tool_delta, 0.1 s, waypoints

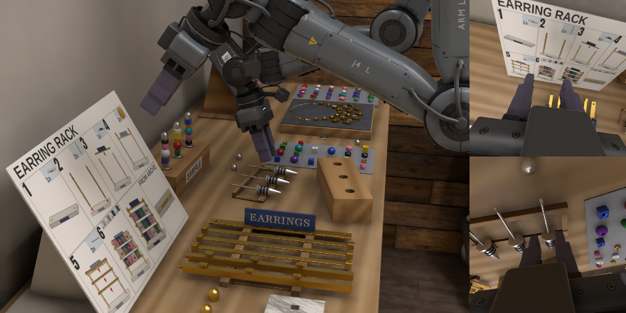R 85 601 1560, 32 94 -13, 37 0 93, 24. L -116 315 1045, -56 82 12, 21 0 98, 40. Base. Camera 655, 0 36 93, 100 -1 0

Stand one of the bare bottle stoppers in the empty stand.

R500500500500501500500 L500500500500499501500 B500500500
